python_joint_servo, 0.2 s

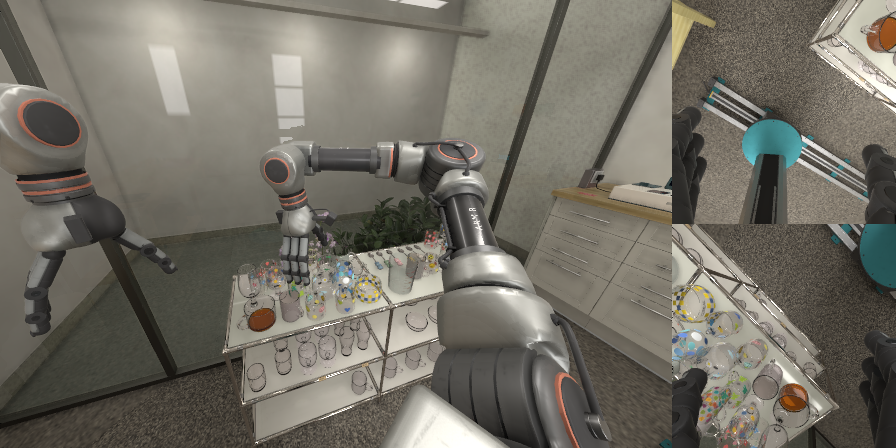R joints 136 56 -127 98 -70 101 104, 471 -382 1043, -11 -17 -98, -33 93 -13, 126, tips 0 -74 145, 23 72 147, 0 72 147, -23 72 147. L joints 116 2 -94 56 -67 102 -34, 557 -43 1118, 0 0 -100, 0 -100 0, 126, tips 0 76 145, 23 -74 147, 0 -74 147, -23 -74 147. Torso joints 592. Base. Camera 111 -69 1356, 60 -68 -42, -75 -66 0
right.servo_j([2.381, 0.974, -2.225, 1.708, -1.230, 1.761, 1.817])
right.gripper.move(0.126)
right.move_thumb(0.000, -0.074, 0.145)
right.move_index(0.023, 0.072, 0.147)
right.move_middle(0.000, 0.072, 0.147)
right.move_ring(-0.023, 0.072, 0.147)
left.servo_j([2.024, 0.034, -1.639, 0.981, -1.162, 1.778, -0.595])
left.gripper.move(0.126)
left.move_thumb(0.000, 0.076, 0.145)
left.move_index(0.023, -0.074, 0.147)
left.move_middle(0.000, -0.074, 0.147)
left.move_ring(-0.023, -0.074, 0.147)
torso.move(0.592)
base.move(0.000, 0.000, 0.000)

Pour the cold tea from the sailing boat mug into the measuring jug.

right.servo_j([2.294, 0.852, -2.216, 1.656, -1.252, 1.729, 1.732])
right.move_thumb(0.000, -0.074, 0.144)
left.servo_j([2.024, 0.036, -1.639, 0.983, -1.162, 1.777, -0.595])
